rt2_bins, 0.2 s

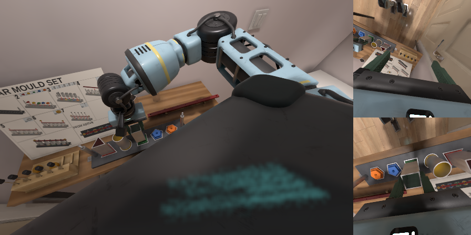R 406 -47 118, 0 0 -100, 25 97 0, 40. L 298 314 458, 0 0 -100, 0 100 0, 110. Base. Head -36 55. Camera 114 -42 547, 47 -33 -82, -58 -81 0

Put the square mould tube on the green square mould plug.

0 128 128 121 128 128 128 184 128 128 128 128 128 128 0 128 128 128 128 128
